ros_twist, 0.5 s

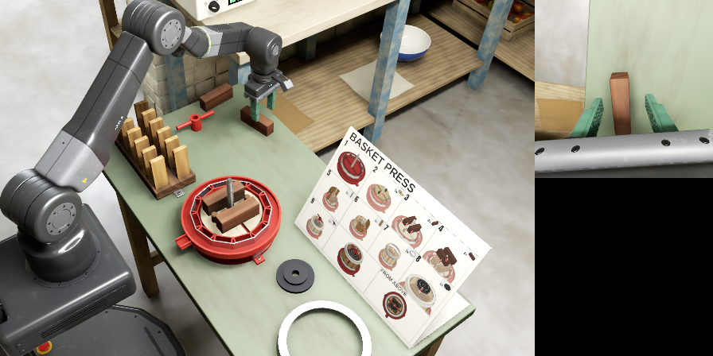R 721 161 82, -1 0 -100, -97 -25 1, 56. Base. Camera -5 -865 1210, 39 54 -75, 82 -58 1

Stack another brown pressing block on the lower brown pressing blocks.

twist: {linear: {x: 0.007, y: 0.009, z: -0.013}, angular: {x: -0.01, y: -0.02, z: -0.05}}
gripper: {position: 0.056}
cmd_vel: {linear: {x: 0.000, y: 0.000}, angular: {z: 0.000}}
